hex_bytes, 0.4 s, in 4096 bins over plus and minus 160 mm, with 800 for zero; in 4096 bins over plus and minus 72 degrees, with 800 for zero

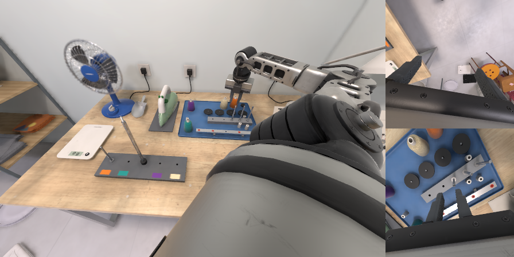R 212 358 559, 7 98 16, 91 0 -42, 25. L -510 124 -139, 0 100 0, -63 0 -78, 110. Base. Head -51 45. Camera 521, 0 71 71, 100 0 0

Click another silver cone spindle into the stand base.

8538798B97F1800815C68800800800800800800000800800800800800
